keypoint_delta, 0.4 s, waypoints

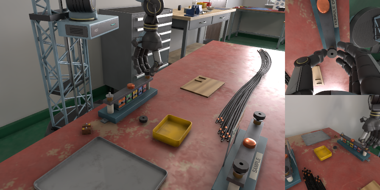R 33 355 925, -3 100 3, -68 -4 73, 29, tips 0 -28 176, 30 23 178, 0 24 178, -30 24 178. Camera 477, 1 47 88, 100 -3 0

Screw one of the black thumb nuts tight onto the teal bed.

R499501500483499508522500493t500516495i500493498m500491497r500494498
